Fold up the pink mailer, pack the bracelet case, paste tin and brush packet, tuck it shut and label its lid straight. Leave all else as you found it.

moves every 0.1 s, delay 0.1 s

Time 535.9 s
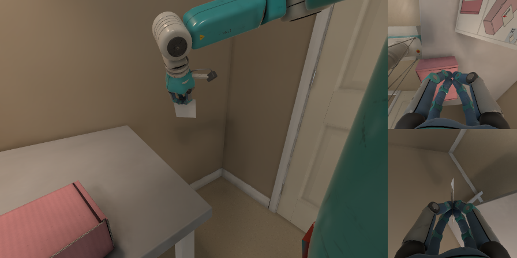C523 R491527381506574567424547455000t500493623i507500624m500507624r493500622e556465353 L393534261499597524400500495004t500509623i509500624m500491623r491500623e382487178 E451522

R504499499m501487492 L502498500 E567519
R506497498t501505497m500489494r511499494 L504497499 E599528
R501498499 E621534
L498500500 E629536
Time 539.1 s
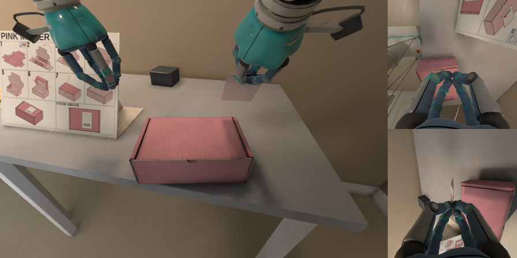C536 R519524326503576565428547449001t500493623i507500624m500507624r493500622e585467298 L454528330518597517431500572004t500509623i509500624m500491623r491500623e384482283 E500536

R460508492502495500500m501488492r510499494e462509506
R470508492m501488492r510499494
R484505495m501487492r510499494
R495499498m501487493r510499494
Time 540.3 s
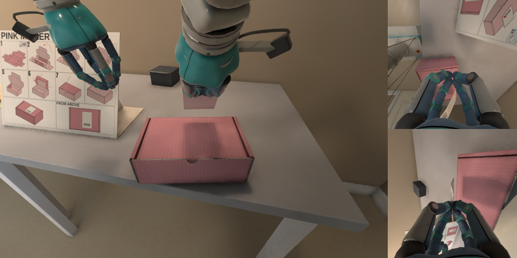C536 R503529323499574567432549446001t500493623i506500624m500507623r493500622e572470300 L454528331518597517431500572004t500509623i509500624m500491623r491500623e384482283 E500536

Rm500489494r510498494
Rr510498494
R500502499500501500500r510498494
R500508499500502500500r510498494
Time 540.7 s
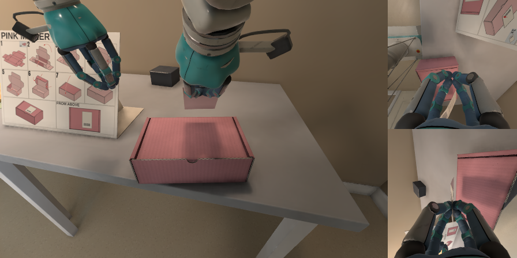C536 R503529323499574567432549446001t500493623i506500624m500507624r493500622e572471300 L454528330518597517431500572004t500509623i509500624m500491623r491500623e384482283 E500536

R500513499500503499500r510498494 L506501499499500498500
R500515499r510498494 L518506500498500495500
R500515496r510498494 L531511500496500492500
R501515490r510498494 L542515500495500489500
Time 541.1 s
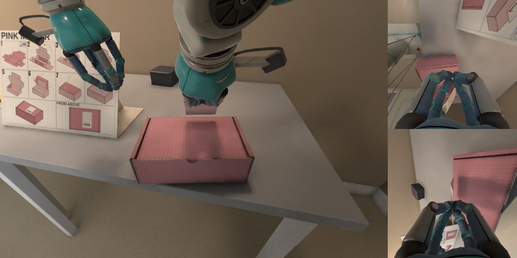C536 R504535323502574567430549448001t500493623i506500624m500507624r493500622e570475299 L460531331523596515431505572004t500509623i509500624m500491623r491500623e388485285 E500536

R500515484r510498494 L547517500494500487500
R500517483r510498494 L548517499494500487500
R500517486r510498494e495513498 L548517499495500487500
R501519488r510498494e495512498 L549518498495500488500
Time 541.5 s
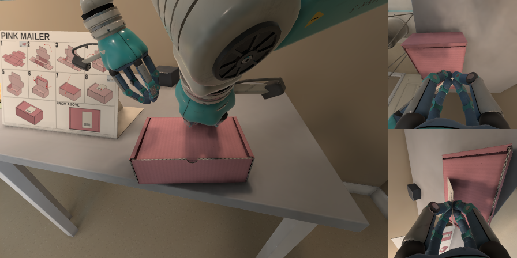C536 R504543317502574567430549448001t500493623i506500624m500507624r493500622e568481299 L480538331540591506434525571004t500509623i509500624m500491623r491500623e401495288 E500536

R500518491r510498494e496512498 L547519496496500491500
R500518493i487500493r510498494e496514497 L544519493
R500514495r510498494e498510498 L535518492500500498500
R500507497r510498494 L522516493
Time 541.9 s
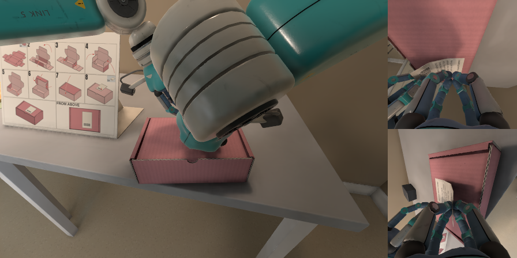C536 R504551313502574567431549448001t500493623i506500624m500507624r493500622e567486298 L500547329550587501437535569004t500509623i509500624m500491623r491500623e414502289 E500536

Rr510498494 L510516496
Rr510498494 L503516497
Rr510498494 L500514497
Rr510498494
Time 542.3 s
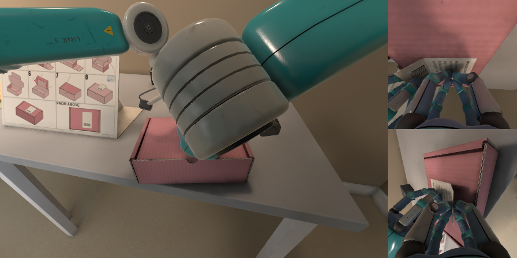C536 R504552313502574567430549448001t500493623i507500624m500507624r493500622e567487298 L504553328551586502437536569003t500507622i508500623m500491623r491500623e416505288 E500536

Ri486500492r511498494 L499507498
Rt501506497i485500491m500487492r512498493
Rr512498492 Lt500503502i502500501
Rt500503498i491500495m500493496r507499496 Lt500504502
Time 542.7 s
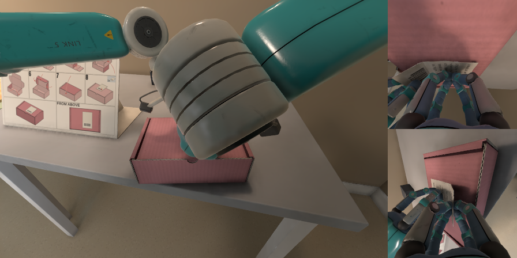C536 R504552313502574567430549448000t500493623i507500624m500507624r493500622e567487298 L504553328551586502437535570002t500507622i508500622m500491623r491500623e416505289 E500536

Rt500501500i499500500m500499500r501500500
Rt500498500i501500500m500501500r499500500
Rt500497500i503500500m500503500r497500500 Lt500505503
Rt500496499i504500499m500503499r496500499 Li503500502
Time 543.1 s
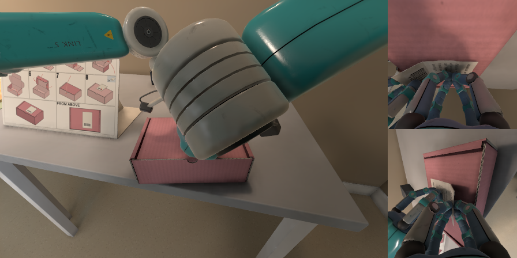C536 R504552313502574567431549448004t500491623i508500625m500509624r491500623e567487298 L504553328551586502437535570002t500507622i508500622m500491623r491500623e416505289 E500536

Rt500493500i510500499m500507499r492500500 Lt500506503
Rt500490500i515500499m500510500r489500501
Rt500492500i516500499m500509500r492500501 Lt500507504
Ri514500499 Li504500503
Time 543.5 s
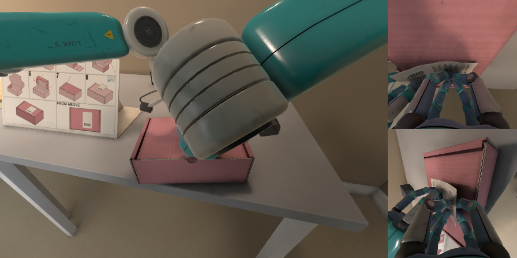C536 R503552313502574567431549448019t500483623i515500623m500516623r483500623e567487298 L504553328551586502438536570002t500507622i507500622m500491623r491500623e416505289 E500536

Ri510500499 Lt500508504i505500503
hold
Ri505500500 Lt500509504
Ri504500501 Li506500503
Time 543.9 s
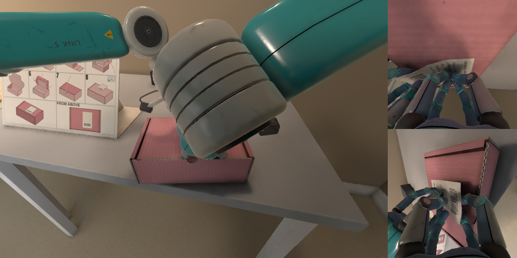C536 R503552314502574567431549448026t500480623i523500622m500520623r481500623e567487298 L505553328551586502438536570002t500507622i507500623m500491623r491500623e416505289 E500536

Ri502500501 Lt500510505
Ri501500501 Li507500503
Ri500500501 Lt500511505
Ri499500501
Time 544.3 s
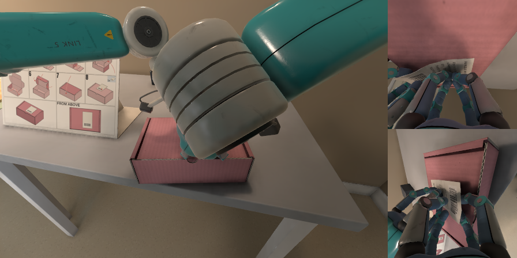C536 R503552313502574567431549448026t500480623i524500623m500520623r481500623e567487298 L504553328551586502438536570002t500507622i507500623m500491623r491500624e416505289 E500536

Lt500512505i508500503
Ri497500500
Ri496500500 Lt500513505
hold
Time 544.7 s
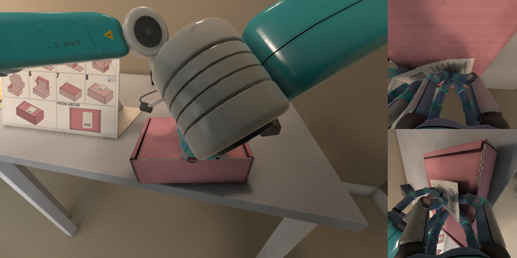C536 R504552313502574567431549448026t500480623i523500623m500520623r481500623e567487298 L504553328551586502438536570002t500507622i508500623m500491623r491500624e416505289 E500536

hold
Lt500513505
Lt500514506
R500499501 Li508500504
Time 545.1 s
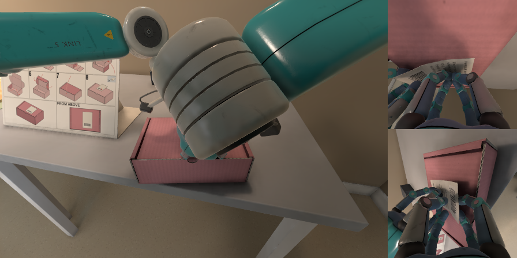C536 R504552313502574567431549448026t500480623i520500623m500520623r481500623e567487298 L505553328551586502438536570003t500507622i508500623m500491623r491500624e416505289 E500536

hold
Lt500515506
hold
hold
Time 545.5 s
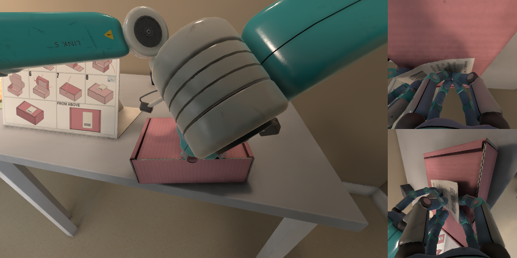C536 R504552313502574567431549448026t500480623i520500623m500520623r481500623e567487298 L505553328551586502438536570003t500507622i508500623m500491623r491500624e416505289 E500536

R501499493t500492500i508500500m500508500r492500500
R501498486t500484500i516500500m500516500r483500500
R501498482t500485500i516500500m500516500
R501495482t500490500
